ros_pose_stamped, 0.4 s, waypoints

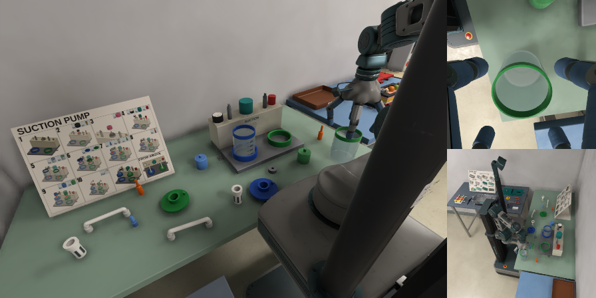R 255 -259 142, 0 0 -100, 58 -82 0, 108, tips 0 -64 158, 63 0 158, 0 63 158, -63 0 158. Base. Camera -130 376 534, 75 -30 -59, -43 -90 -9
pose: {position: {x: 0.2547, y: -0.2591, z: 0.1423}, orientation: {x: 0.953, y: 0.302, z: -0.001, w: 0.000}}
gripper: {position: 0.1083}
thumb: {thumb_x: 0.0000, thumb_y: -0.0638, thumb_z: 0.1581}
index: {index_x: 0.0633, index_y: 0.0000, index_z: 0.1577}
middle: {middle_x: 0.0000, middle_y: 0.0635, middle_z: 0.1577}
ring: {ring_x: -0.0633, ring_y: 0.0000, ring_z: 0.1578}
base: {forward: 0.0000, left: 0.0000, turn_left: 0.000}

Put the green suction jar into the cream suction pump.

pose: {position: {x: 0.2562, y: -0.2596, z: 0.1211}, orientation: {x: 0.953, y: 0.302, z: -0.002, w: 0.001}}
gripper: {position: 0.0976}
thumb: {thumb_x: 0.0000, thumb_y: -0.0584, thumb_z: 0.1581}
index: {index_x: 0.0568, index_y: 0.0000, index_z: 0.1577}
middle: {middle_x: 0.0000, middle_y: 0.0570, middle_z: 0.1577}
ring: {ring_x: -0.0573, ring_y: 0.0000, ring_z: 0.1578}
base: {forward: 0.0001, left: 0.0000, turn_left: 0.000}
